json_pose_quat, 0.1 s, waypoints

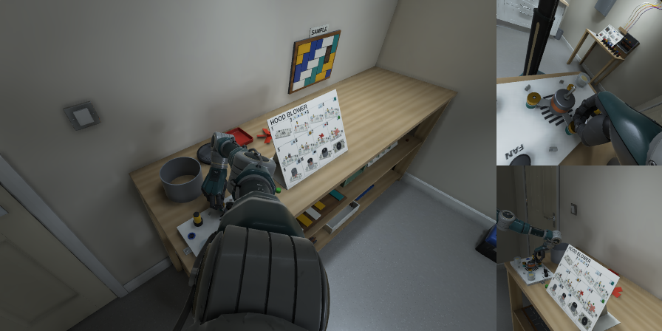R 226 -614 932, -5 7 -100, 20 98 6, 0, tips 17 50 117, 23 57 123, 6 59 123, -10 40 62, -21 39 56. Base. Head -83 43. Camera 61 -85 1628, 9 -73 -68, -99 -12 0
{"arm": {"position": [0.226, -0.614, 0.932], "rotation": [0.027, -0.098, -0.994, -0.031], "gripper": 0.000, "thumb": [0.017, 0.050, 0.117], "index": [0.023, 0.057, 0.123], "middle": [0.006, 0.059, 0.123], "ring": [-0.010, 0.040, 0.062], "little": [-0.021, 0.039, 0.056]}, "base": [0.000, 0.000, 0.000], "head": [-1.449, 0.747]}

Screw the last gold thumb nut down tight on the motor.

{"arm": {"position": [0.225, -0.615, 0.926], "rotation": [0.029, -0.158, -0.987, -0.024], "thumb": [0.016, 0.044, 0.120], "index": [0.023, 0.056, 0.123], "middle": [0.005, 0.058, 0.123], "ring": [-0.010, 0.040, 0.060], "little": [-0.020, 0.039, 0.055]}, "head": [-1.435, 0.745]}
